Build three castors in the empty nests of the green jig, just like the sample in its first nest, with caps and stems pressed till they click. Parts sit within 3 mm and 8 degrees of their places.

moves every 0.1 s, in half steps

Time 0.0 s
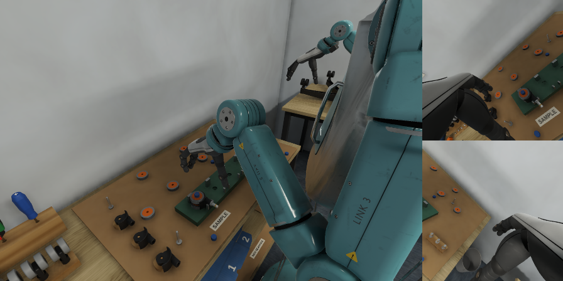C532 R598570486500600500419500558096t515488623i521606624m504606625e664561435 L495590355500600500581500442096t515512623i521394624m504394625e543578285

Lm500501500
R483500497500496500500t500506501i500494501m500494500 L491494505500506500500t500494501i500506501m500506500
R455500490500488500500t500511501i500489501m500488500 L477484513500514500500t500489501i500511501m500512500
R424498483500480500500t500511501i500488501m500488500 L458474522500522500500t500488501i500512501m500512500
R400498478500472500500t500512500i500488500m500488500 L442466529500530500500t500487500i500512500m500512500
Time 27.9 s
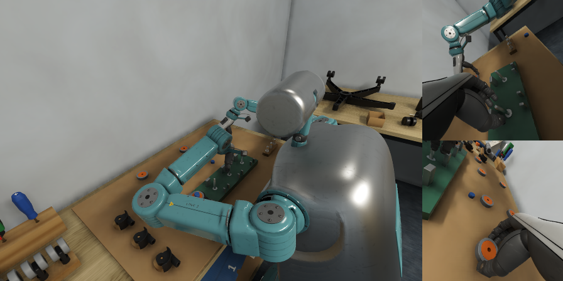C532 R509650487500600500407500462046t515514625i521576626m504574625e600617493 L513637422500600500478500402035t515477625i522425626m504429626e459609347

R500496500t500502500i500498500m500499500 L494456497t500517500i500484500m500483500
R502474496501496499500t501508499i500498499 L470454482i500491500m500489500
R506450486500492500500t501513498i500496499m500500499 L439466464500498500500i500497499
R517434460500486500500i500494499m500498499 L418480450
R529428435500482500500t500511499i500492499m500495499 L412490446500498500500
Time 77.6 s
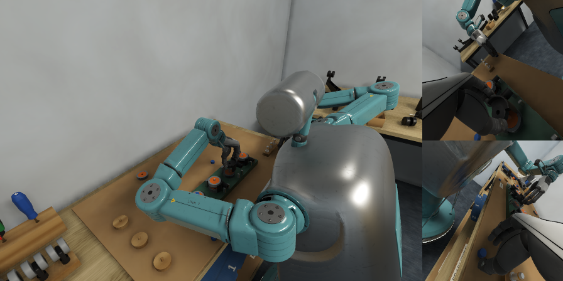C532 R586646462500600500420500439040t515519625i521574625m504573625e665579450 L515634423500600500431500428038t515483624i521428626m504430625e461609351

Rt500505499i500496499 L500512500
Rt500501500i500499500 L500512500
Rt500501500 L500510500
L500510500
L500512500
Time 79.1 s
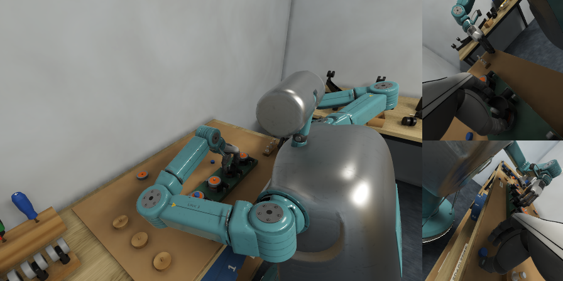C532 R586648462500600500420500440035t515522625i521572625m504572625e665579451 L515641423500600500431500428038t515483624i521428625m504430625e461613349

R499530501 Lt500501500i500499500m500499500
R500520500t500505500i500495500m500495500 Lt500501500
R500510500t500505500i500495500m500495500 Lt500501500i500498500m500498500
R500504500t500505500i500495500m500495500 Lt500502500i500498500m500498500
Rt500505500i500494500m500495500 Lt500504500i500496500m500496500
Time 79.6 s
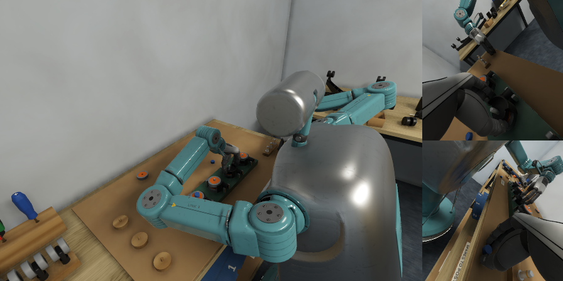C532 R586651462500600500420500440022t515527625i521564626m504563625e664579453 L515641423500600500431500428044t515485624i521425626m504427625e461614349

Rt500507500i500494500m500495500 L500496500t500508500i500490500m500489500
Rt500507500i500494500m500495500 L500474500t500511500i500487500m500485500
R499506499t500508499i500494500m500495500 L493450501500498500500t501507500
Rt500510499i500493500m500495500 L460450504500488500500
R499502499t500506499i500499500m500495500 L422466504500480500500
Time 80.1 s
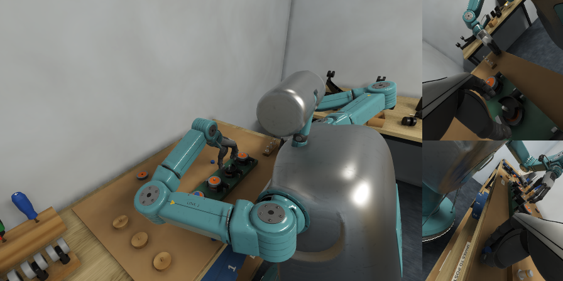C532 R586651462501600500420501440013t515529626i521557627m504556626e664579452 L510633424500600500435500424068t515495625i521412626m504412625e460609349

R493482498500498500500i500500499m500495500 L396482506500474500500
R485458495501496501500t501510498i500494498m500499499 L387488507500472500500e485486457
R462438486500492503500t501512497i499490497m500498498 L384494507500470500500t500499500
R437432476499488501500 L385498505500470500500
R415442470499488499500i499492498 L384502507500472500500
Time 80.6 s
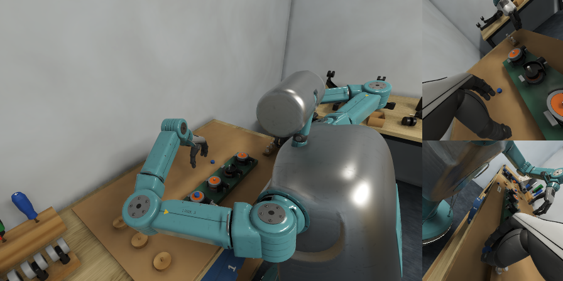C532 R576638458500600501424501435011t515531626i521557626m504555625e662580457 L480631425501600500457500410067t515495624i521412626m504412625e457607339

R405456465500488500500 L384504507500472500500
R404468464500488500500 L388506505500472503500
R404476466499488501500 L392508504500472503500
R401484466497490503500e356620600 L394508506501472501500e499490499
R401490464499490501500e336610578 L392512507500472500500e501488507
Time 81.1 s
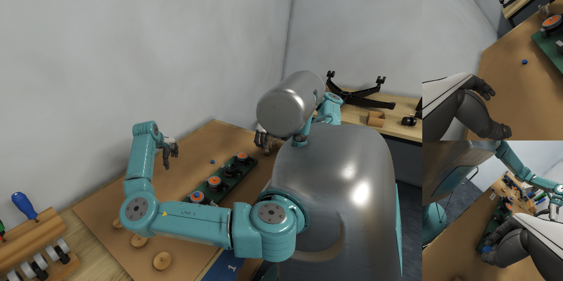C532 R551631449500600500431500427011t515531626i521558627m504556626e634601486 L451632427500600500481500402067t515494624i521412626m504412625e456606337

R400492462500488500500e332582551 L389516507500472500500
R402498462500488500500 L389520507501472501500
R419504469501490501500 L392526507500472503500
R440508476500492503500 L399534506500472503500
R467508487 L423540505501478501500
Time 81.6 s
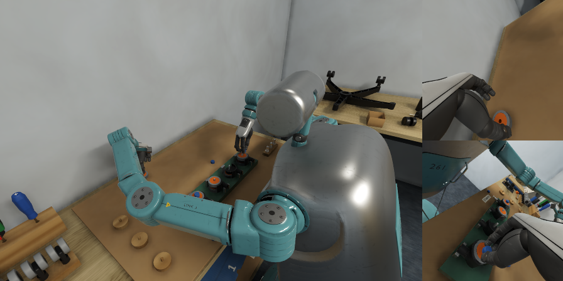C532 R530631442500600500438500422011t515531626i521558627m504556626e599615493 L423639428501600500506500400067t515494624i521412626m504412625e458605344

R486504494 L452544504501482501500
R499500499500500500500 L476532503
hold
hold
hold
hold
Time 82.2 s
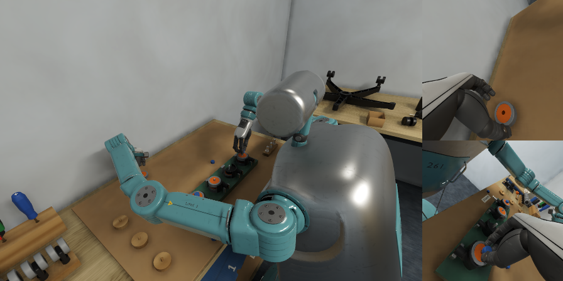C532 R529631441500600500438500422011t515531626i521558627m504556626e597616493 L418645428500600500512500401067t515494624i521412626m504412625e459607347

L500502500500498500500
R500502497
R500504497 L500500500
R500508497
R500512500
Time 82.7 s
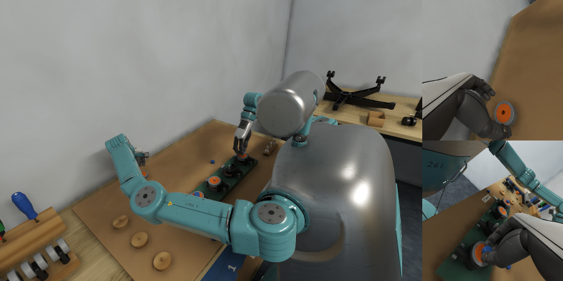C532 R529633441500600500438500422011t515531626i521558627m504556626e597616493 L418645428500600500513500401067t515494624i521412626m504412625e459607347

R500512500
R500510500
hold
hold
hold
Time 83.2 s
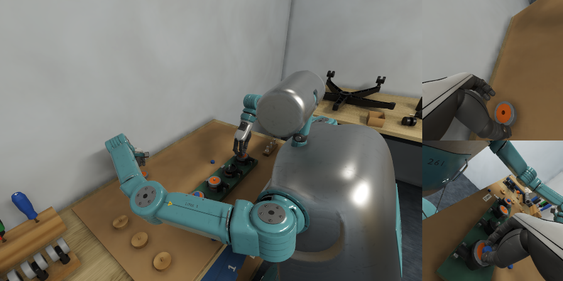C532 R529634441500600500438500422011t515531626i521558627m504556626e598617492 L418645428500600500513500401067t515494624i521412626m504412625e459607347

Rt500506499i500494498 L503514500t500496500i500503500m500504500
R500502500t500501500i500499500m500499500 L504528499500502500500t500495500i500504500m500505500
Rt500499500i500501500m500501500 L503530500i500504500m500505500
Rt500499500i499502500m500502500 L500520500t500496500i500505500m500505500
Rt500499500i500502500m500503500 Lt500496500i500505500m500505500
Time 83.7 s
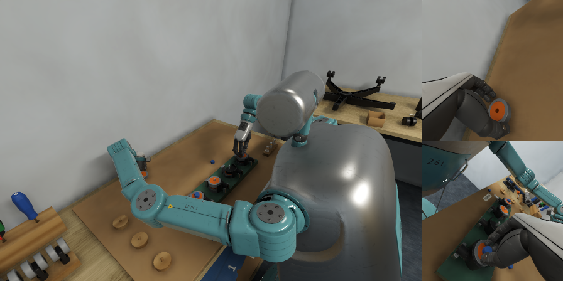C532 R529634441500600500438500422014t514529626i521559627m504557626e598617492 L419650428500600500512500401056t516489624i521418626m504418625e459610346

Rt500498500i500503500m500503500 Lt500496500i500505500m500505500
Rt501495499i500508499m500507500 L500500500t500496500i500505500m500505500
Rt501492499i500511499m500511500 Lt500496500i500505500m500505500
Rt501492499i500511499m500512500 Lt500496500i500505500m500505500
R500498500t500496499 Lt500501500i500501500m500505500
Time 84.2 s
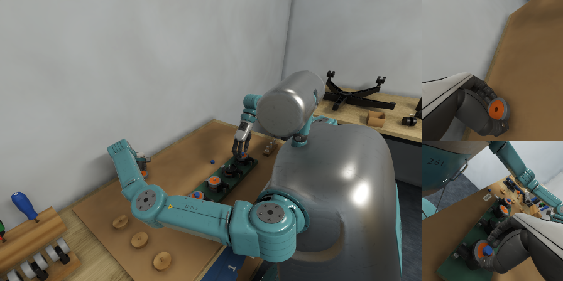C532 R529635441500600500438500422035t515521625i521571626m504570626e598617492 L419650428500600500512500401046t516485625i521424626m504425626e459610346

R500482500 Lt500497500i500502500m500501500
R497466503500502500500 L501496499t500493499i500504499
R481464512500512500500t500501500i500499500 L509478498t500487499i500507499m500501499
R464468525500524500500 L520456498m500503499
R449478536500530500500 L548444499500502500500i500508499m500505499e488478470
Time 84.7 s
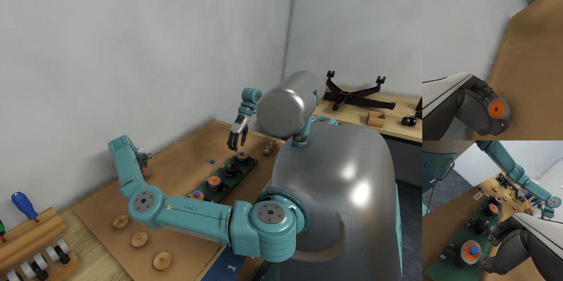C532 R524627444500600500429500429036t515521624i521572626m504572626e594614493 L422644428500600500512500401044t515484625i521425626m504425625e458608344

R443490542500534500500 L575444496
R439498543501534501500 L594452492499502499500t501489498
R439500543501534501500 L602462493499502499500i499508499
R443500542501532501500 L606472494
R448502538501530501500 L608478493499502499500
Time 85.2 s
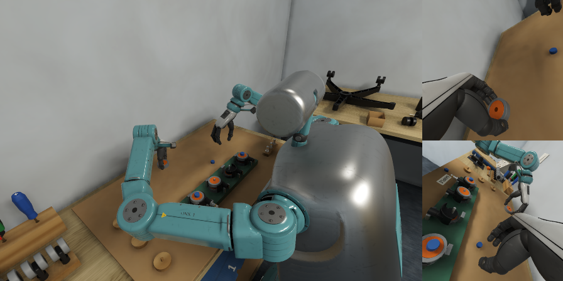C532 R508626456500600500412500453036t515521624i521572626m504572626e587613492 L447634426500600500510500401043t515484624i521425626m504426625e456605334

R459504530501522501500 L608482493499504499500e496490487
R471504521500516500500e489494500 L608484493e497488494
R484502512 L608488493e500490503
L608490493501502499500
L611494493500504500500
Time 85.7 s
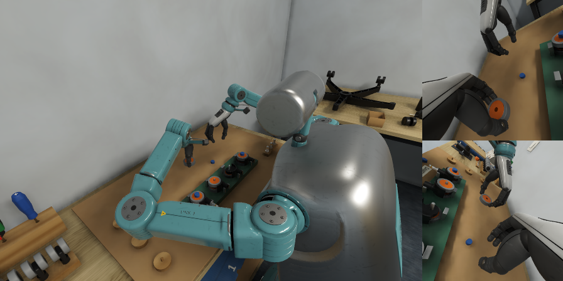C532 R503627459500600500407500462036t515521624i521572626m504572626e584612492 L476630424499600500508500400043t515484624i521425626m504426625e455603334

L611494493499504499500
L608496493
L608498493499502499500
L604500494e514486547
L596502495501502499500e517486547
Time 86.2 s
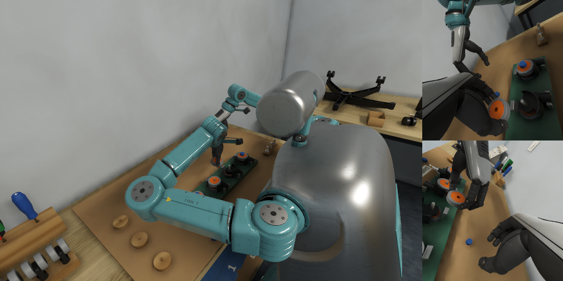C532 R503627459500600500407500462036t515521624i521572626m504572626e584612492 L504630423500600500506500400043t515484624i521425626m504426625e458601344

L577506495
R500500500 L554508496500502500500
L528506498
hold
hold
hold
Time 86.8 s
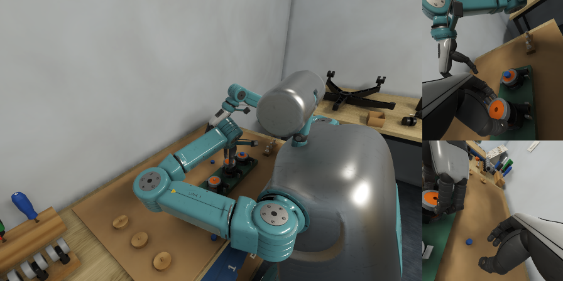C532 R503627459500600500407500462036t515521624i521572626m504572626e584612492 L514631422500600500505500400043t515484624i521425626m504426625e461600351

hold
L499502499
L500504497
L500508497
L500512500
L500512500
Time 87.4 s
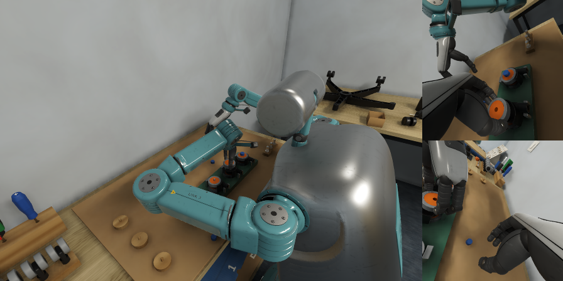C532 R503627459500600500407500462036t515521624i521572626m504572626e584612492 L514632422500600500505500400043t515484624i521425626m504426625e461601351

L500512500
L500512500
L500512500
L500512500
L500512500
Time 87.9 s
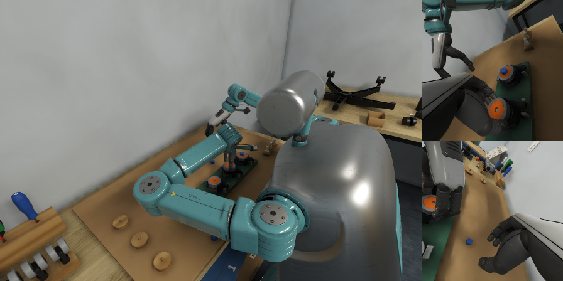C532 R503627459500600500407500462036t515521624i521572626m504572626e584612492 L514636422500600500505500400043t515484624i521425626m504426625e460603351

L500512500
L500508500
L500500500
hold
hold
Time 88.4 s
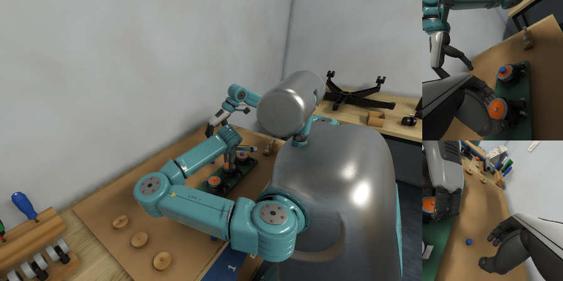C532 R503627459500600500407500462036t515521624i521572626m504572626e584612492 L514637422500600500505500400043t515484624i521425626m504426625e460603351

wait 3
L500504500
L499506499
L499506499
hold
hold
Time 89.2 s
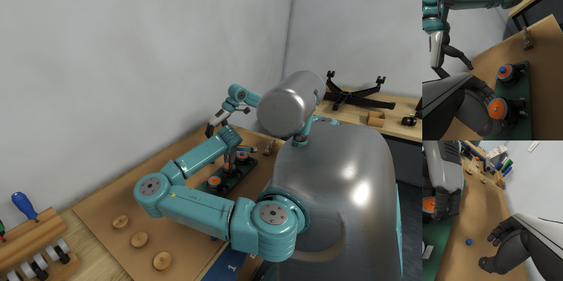C532 R503627459500600500407500462036t515521624i521572626m504572626e584612492 L514637422500600500505500400043t515484624i521425626m504426625e460604350

R490524490 L500506500t500494499i500504499m500502499
R481548477 Lt500499500i500501500m500501500
R473568465 Lt500501500i500499500m500499500
R469574461 Lt500501500i500498500m500498500
R473564465 L500504500t500502500i500497500m500497500
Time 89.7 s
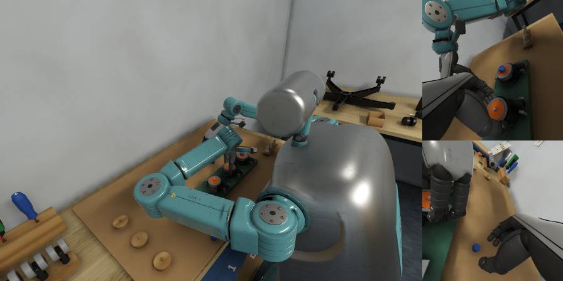C532 R497641452501600500408501462036t515521624i521572626m504572626e580618490 L514638422500600500505500400047t515487624i521424626m504425625e460604350

R481546474 Lt500502500i500497500m500497500
R491526487 L500500500t500506500i500492500m500491500
R496508496499502501500 L500496500t500504500
L500478500t500502500m500495500
L499460496500502500500i500499500
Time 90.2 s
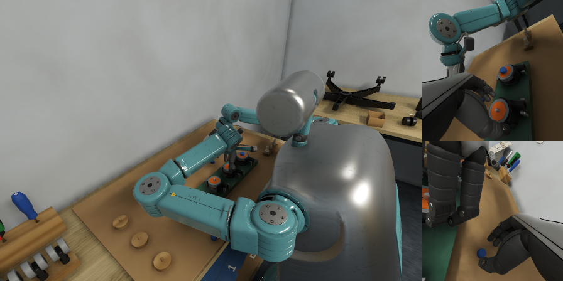C532 R495646449500600500407500463036t515521624i521572626m504572626e579622488 L514635422500600500505500400060t515491624i521416626m504416625e460603351

L493460474500514500500
L486468450500526500500
L484480433500532500500
L483490426499536499500
L482496421499536499500
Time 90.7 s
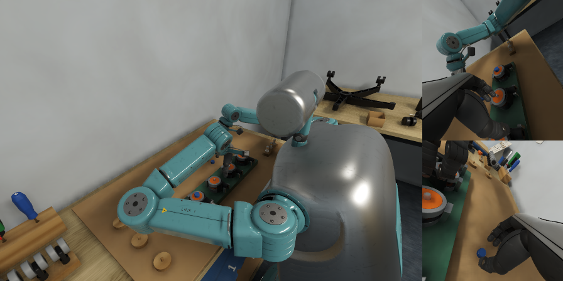C532 R495646449500600500407500463036t515521624i521572626m504572626e579622488 L510629407500600500479500402060t515491624i521416626m504416625e456602336

L481500420499536499500
L482502421500536500500
L480504423499538501500
L480506423497538500500
L480508423497536500500
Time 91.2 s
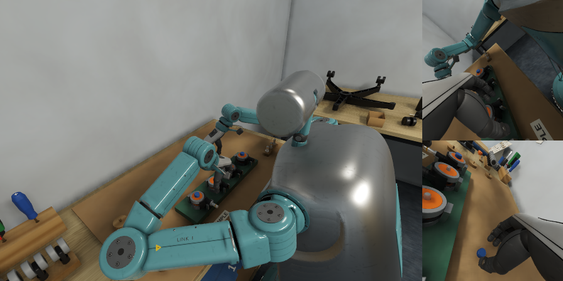C532 R495646449500600500407500463036t515521624i521572626m504572626e579622488 L505629386500600500448500414060t515491624i521416626m504416625e455607312

L482512421499536499500e518508410
L482514421499536499500
L480516423497536500500
L479520424499536501500
L480528426499538501500
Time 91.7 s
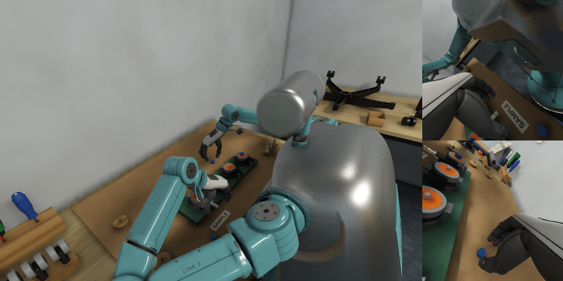C532 R495646449500600500407500463036t515521624i521572626m504572626e579622488 L500634365500600500423500436060t515491624i521416626m504416625e462609289

L483534429497538500500
L485540437497536500500
L488546449500532500500
L491544467500526500500
L495536483499520501500
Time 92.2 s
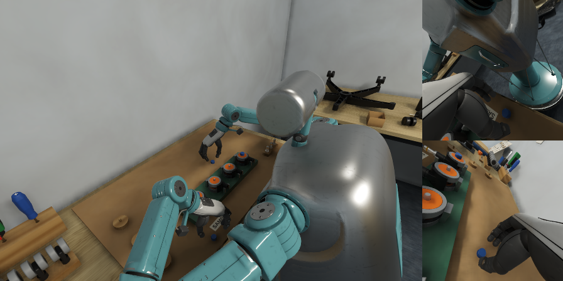C532 R495646449500600500407500463036t515521624i521572626m504572626e579622488 L497645352500600500408500460060t515491624i521416626m504416625e469609277

L497522494
hold
L499500501500500500500
hold
hold
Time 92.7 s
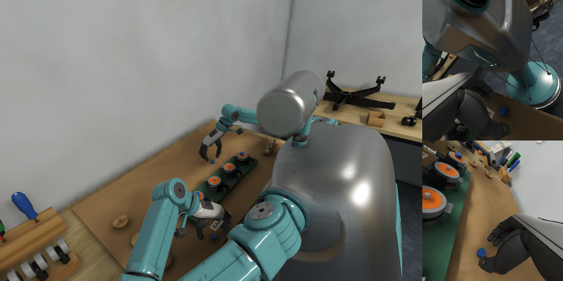C532 R495646449500600500407500463036t515521624i521572626m504572626e579622488 L497646352500600500407500463060t515491624i521416626m504416625e469610277

R500516500t500505500i500493500m500494500
R501532499501498499500
R501532499t500505500i500493500m500494500
R500520500501500501500t500504500i500493500m500494500
R500510500t500504500i500493500m500494500
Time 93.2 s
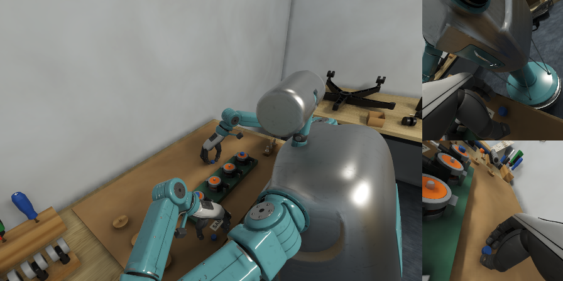C532 R495651449499600500407499462021t516528624i522563626m504564626e580624488 L497646352500600500407499463060t515491624i521416626m504416625e469610277

Rt500504500i500493500m500494500
Rt500504500i500491499m500494500
Rt500504500i500490499m500494500
Rt499500500i499492499m500494500
Ri499495498m500494499
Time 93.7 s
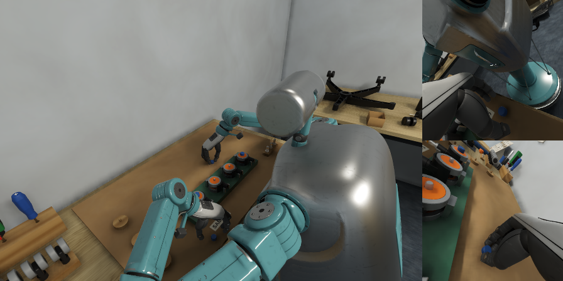C532 R495650449499600500407499463013t515530625i522560628m504555626e580624488 L497646352500600500407500463060t515491624i521416626m504416625e469610277

Rt500504499i499491497m501499499
R504506502t501509498i499489497m501500499
R506484500
R507458493m500498499
R515430475i500492497
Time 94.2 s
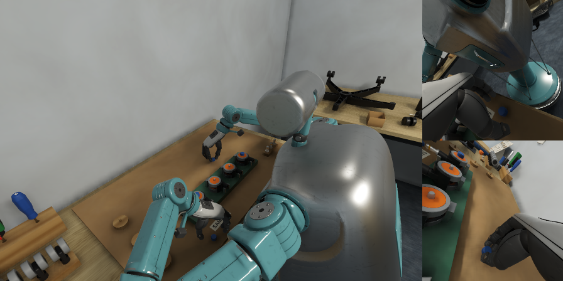C532 R496645448500600500407500463012t515530625i521557627m504555625e579623488 L497646352500600499407500463060t515491624i521416626m504416625e469610277

R527420456t500507498e483458505
R542430437i499493498e486460505
R551448423
R554468417t501508498i499493498
R551484420
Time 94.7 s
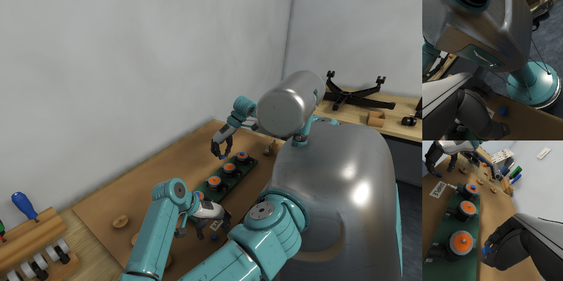C532 R508631430499600501407500463012t515530625i522557627m504555625e574614488 L497646352500600499407500463060t515491624i521416626m504416625e469610277

R541498435t502508498
R529506454
R516508477
R506504492
R500500500499500499500t501507499m500499500
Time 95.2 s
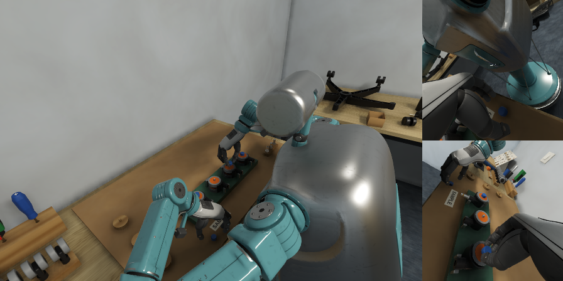C532 R514632421500600501407500462011t515530625i522557627m504555625e571614487 L497646352500600499407500463060t515491624i521416626m504416625e469610277

hold
Ri499494498
R497502500 Lt500494500i500505500m500506500
R496502498 Lt500488500i500511500m500511500
R496506498 Lt500497500i500504500m500504500
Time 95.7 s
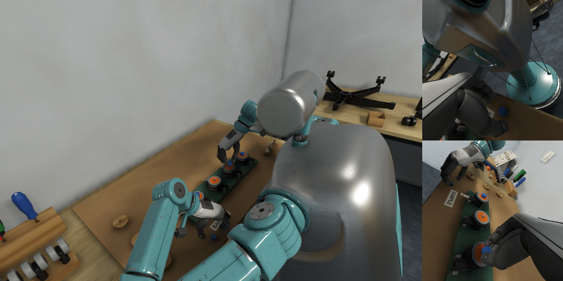C532 R513632421500600500407500463012t515529625i522557627m504555626e570614487 L497646352500600499407500463045t515484624i521423626m504423625e469610277

R497508500 Lt500495500i500502500m500501500
R499510499 Lt500499500i500503500m500502500
R500512500 Lt500496500i500505500m500505500
R500510500 Lt500496500
Lt500496500i500503500m500501500
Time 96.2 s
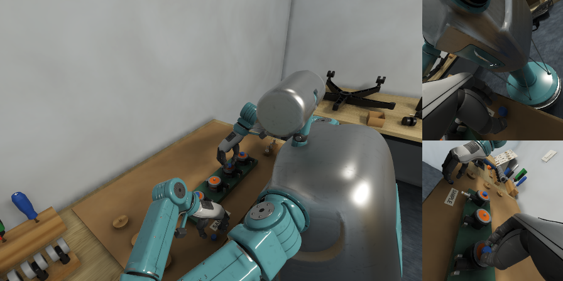C532 R513634421500600500407500462012t515529625i522557627m504555626e571616487 L497646352500600499407500463038t515480624i521427626m504427625e469610277

Lt500499500i500501500m500501500
Lt500499500
R500500500
Rt501506499i500495499 L501504499t500498500i500504500m500503500
Rt500502500i500498500m500500499 L503514500t500495500i500506500m500505500
R500502500t500499500i500501500m500501500 L506526500i500506500m500505500
Rt500499500m500502500 L503526500t500495500i500506500m500505500
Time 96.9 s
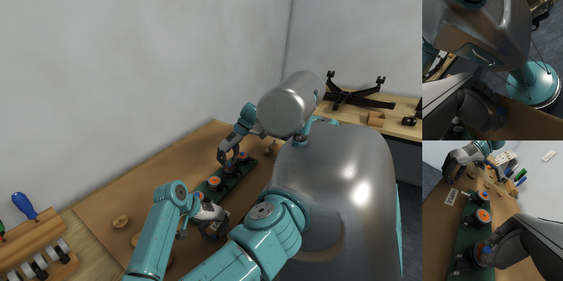C532 R513634421500600500407500463013t515529625i522558627m504555625e571616487 L498649352500600499407500463027t515475624i521433626m504432625e469611277

Rt500498499i500502499m500502500 L500518500t500496500i500506500m500505500
Rt500498499i500503499m500503500 L500508500t500496500i500506500m500505500
Rt500495499i499507499m500507500 Lt500495500i500506500m500505500
Rt500492500i499512499m500512500 Lt500495500i500507499m500505500
Rt500495500i500509499 Lt500495500i500508499m500505500
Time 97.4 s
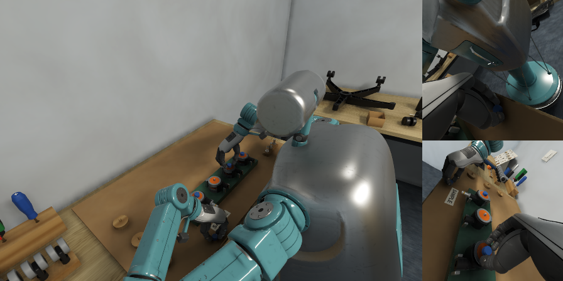C532 R513634421500600500407500462026t515523624i521565626m504563625e571616487 L498651352500600500407500463015t515469625i521439627m504439625e470612276

Rt501500500 Lt499500500i500506499m500505500
R500498500t500503500i500501500 Lt500499500i500505499m500501500
R500482500 Lt500494498i499507497
R503466503i500499500 L496502498t500492498m501500499
R519464526 L497484500501494501500t500492498i500507498m501502499
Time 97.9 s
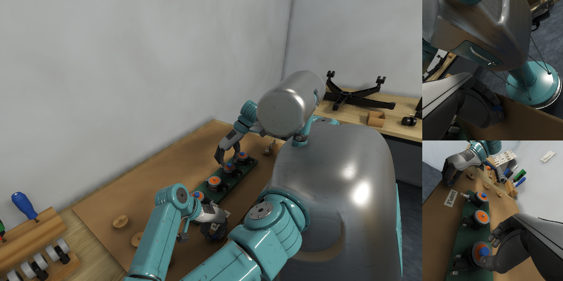C532 R513631421500600500407500463031t515524624i521570625m504569625e570614487 L498651352500600499407500463012t515468625i521441626m504441626e470612276

R540470553 L500460508501486501500
R557480570 L503440530500476500500t501494499i500505499m500503499
R561490577 L501434551500468500500i499504499e472494540
R562496582 L500440571500464500500e461496561
R565498582 L501452584500464500500m500502499e457498578
